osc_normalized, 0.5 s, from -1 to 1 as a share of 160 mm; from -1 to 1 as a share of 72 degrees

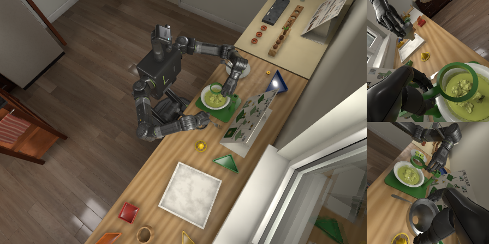R 493 -206 261, 0 0 -100, 15 99 0, 85, tips 15 -4 125, 23 97 126, 6 97 126, -10 43 56, -22 42 51. L 490 91 183, -1 -1 -100, -7 100 0, 15, tips 15 -31 124, 24 -60 125, 6 -61 125, -10 -43 56, -22 -41 51. Base. Camera 772 -598 1387, -29 27 -92, 80 59 -8

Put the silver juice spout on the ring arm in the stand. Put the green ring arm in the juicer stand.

[0.000, 0.000, 0.000, 0.000, 0.000, 0.000, -0.47, 0.004, -0.007, 0.001, 0.000, 0.000, 0.000, 0.000, 0.000, 0.000, 0.000, 0.000, 0.000, 0.000, 0.000, 0.000, 0.002, -0.003, -0.058, 0.002, -0.005, 0.000, 1.00, -0.007, 0.001, -0.005, -0.004, 0.006, -0.004, 0.003, -0.008, 0.004, 0.000, 0.000, 0.000, 0.000, 0.000, 0.000, 0.000, 0.000, 0.000]
